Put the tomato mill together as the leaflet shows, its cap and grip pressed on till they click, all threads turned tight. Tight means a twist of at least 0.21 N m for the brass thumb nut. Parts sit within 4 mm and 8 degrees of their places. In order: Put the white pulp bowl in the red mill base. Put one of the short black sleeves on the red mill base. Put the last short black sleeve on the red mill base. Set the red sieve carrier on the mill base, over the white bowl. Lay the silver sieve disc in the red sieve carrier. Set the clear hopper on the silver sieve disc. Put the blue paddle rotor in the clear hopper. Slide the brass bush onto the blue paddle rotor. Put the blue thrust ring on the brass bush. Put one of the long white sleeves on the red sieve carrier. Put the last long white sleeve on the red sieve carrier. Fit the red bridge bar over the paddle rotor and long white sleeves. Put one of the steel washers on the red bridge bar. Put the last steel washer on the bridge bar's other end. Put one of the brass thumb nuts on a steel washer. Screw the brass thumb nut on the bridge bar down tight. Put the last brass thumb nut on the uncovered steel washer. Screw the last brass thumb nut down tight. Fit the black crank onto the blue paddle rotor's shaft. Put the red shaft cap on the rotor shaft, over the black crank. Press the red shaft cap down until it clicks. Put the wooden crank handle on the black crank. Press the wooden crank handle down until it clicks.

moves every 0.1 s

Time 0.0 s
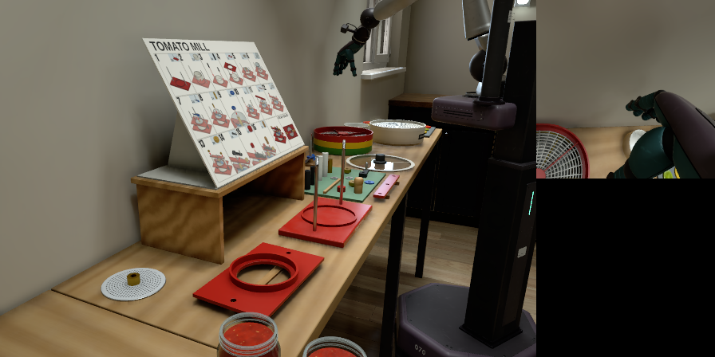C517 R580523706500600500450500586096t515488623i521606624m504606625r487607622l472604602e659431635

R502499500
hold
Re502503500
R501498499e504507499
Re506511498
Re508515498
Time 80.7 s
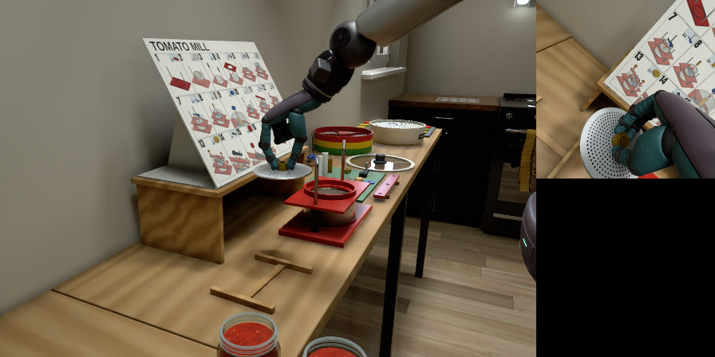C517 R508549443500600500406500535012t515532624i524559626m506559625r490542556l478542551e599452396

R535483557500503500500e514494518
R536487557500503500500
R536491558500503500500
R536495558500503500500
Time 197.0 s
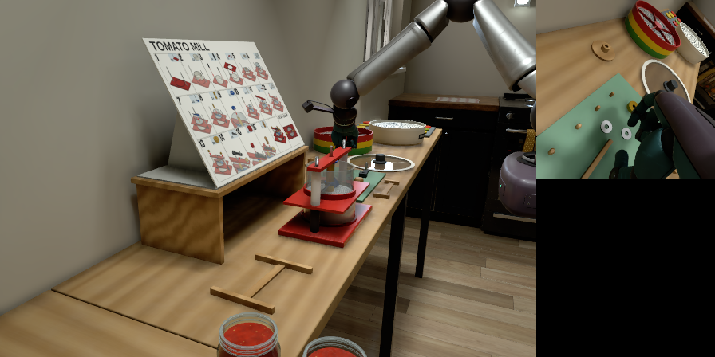C517 R553581565500600500525501597020t516522606i517571607m506544574r490540566l479539559e618472526

R502530529501518500500e479531518
R502529523501512500500
R501520513500506500500
R501510506
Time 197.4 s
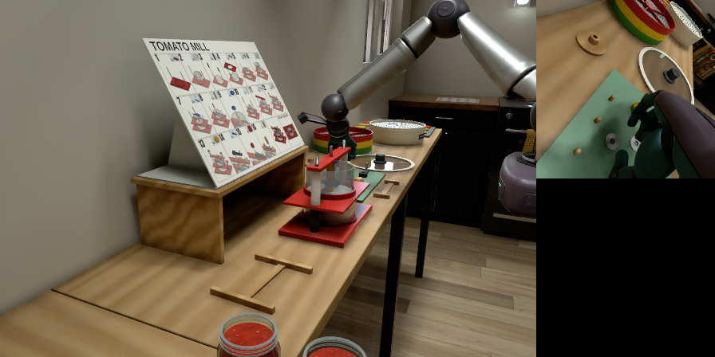C517 R553590572500600500539500592020t516522606i517571607m506544574r490540566l479539559e612481531

hold
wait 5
R500499499
hold
hold
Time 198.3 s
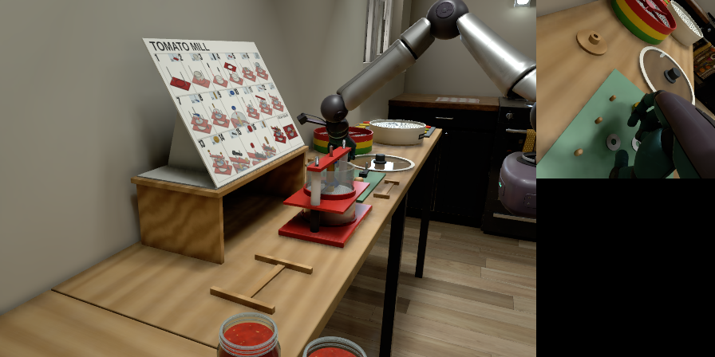C517 R553591572500600500539500592020t516522606i517571607m506544574r490540566l479539559e611482531

hold
hold
R502509500
R502517500
R502522500
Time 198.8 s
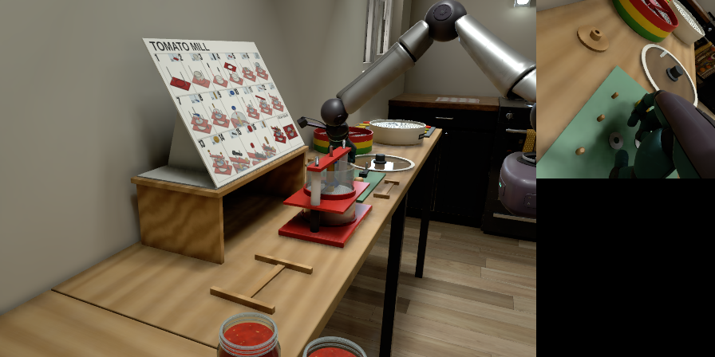C517 R553594572500600500539500592020t516522606i517571607m506544574r490540566l479539559e610483532

R501519500501500500500
R501513500
hold
hold
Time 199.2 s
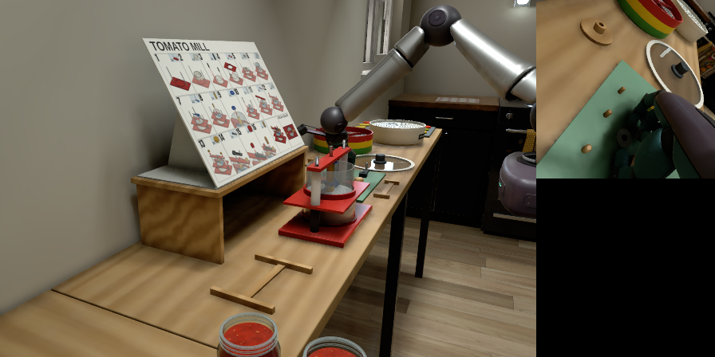C517 R553598572500600501539499592020t516522606i517571607m506544574r490540566l479539559e608486532

hold
Rt501505500i501496501
hold
Ri501495500
R501501499t500502500i500495500
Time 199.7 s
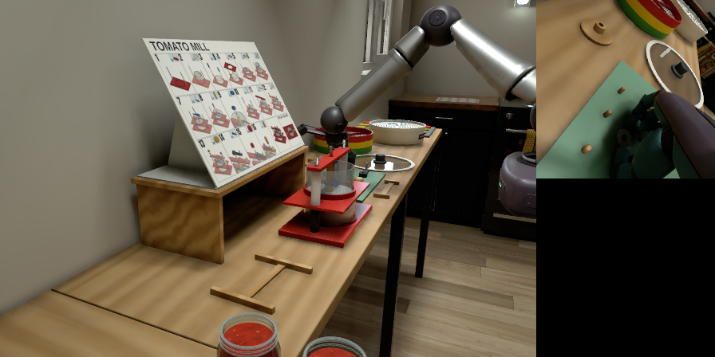C517 R553598572500600501539499592014t517527606i518567608m506544574r490540566l479539559e608486532

Ri500495500
Rt500502500i500495500
R501500500t500503500i500495500
Rt500504500i500496500
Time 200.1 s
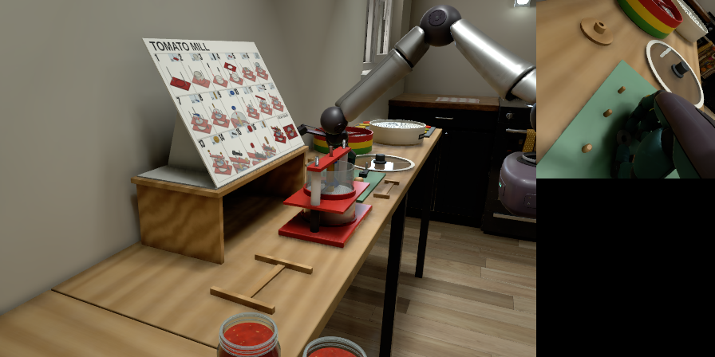C517 R553598572500600501539500592009t517529607i518562608m506544574r490540566l479539559e608486532

Rt500500499i500499500
Rt500502499i500497499m500500499r500500499l500500499
Rt501503498i501497498m500500497r500500497l500500497
Rt501504499i501496499
Rm500500497r500500497
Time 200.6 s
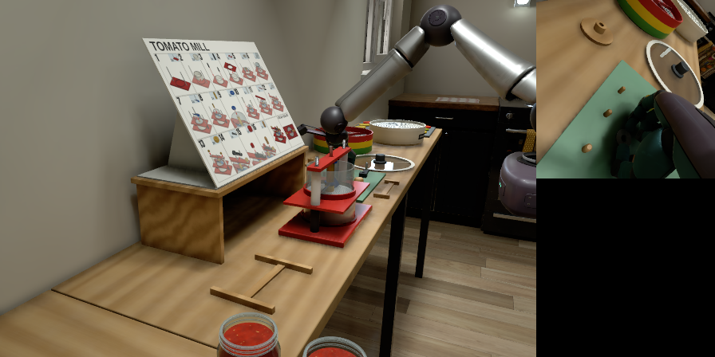C517 R553598572500600501539500592008t518530606i518563608m506544571r490540563l479540557e608486532

Rm500500497r500500497l500500498
R501501500m500500497l500501498
Rm500500497r500500497l501501498
Rm500500497r500501498l500501498
